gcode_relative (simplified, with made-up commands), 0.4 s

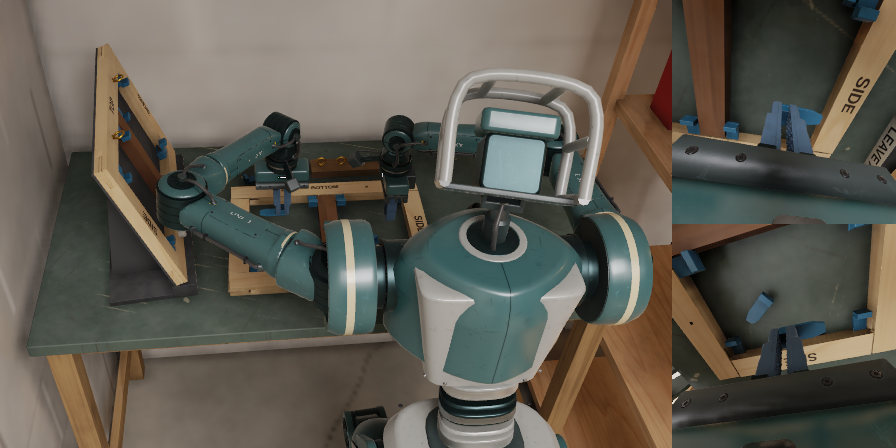R 454 70 72, 0 0 -100, 100 0 0, 8. L 476 305 72, 0 0 -100, -1 100 0, 8. Base. Camera -756 328 1149, 74 -9 -67, -8 -100 4

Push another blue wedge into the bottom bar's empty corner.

T1 G91 G1 X0.0 Y0.0 Z0.0 A0.0 B0.0 C0.0 S0.0
T2 G91 G1 X0.0 Y0.0 Z0.0 A0.0 B0.0 C0.0 S0.0
M100 (base) 63.9 -41.2 1.5
